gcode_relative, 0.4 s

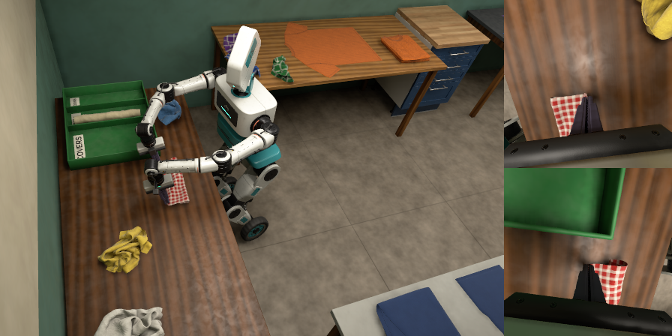R 514 -27 30, -20 5 -98, -95 25 20, 2. L 578 207 32, -20 6 -98, 95 -25 -21, 2. Base. Camera 1013 1286 1606, -44 -51 -74, -84 54 12

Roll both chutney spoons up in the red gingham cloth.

T1 G91 G1 X3.6 Y-0.9 Z-1.1 A-0.3 B0.3 C0.0 S18.5
T2 G91 G1 X3.5 Y-1.1 Z-0.8 A0.0 B0.0 C0.0 S17.8
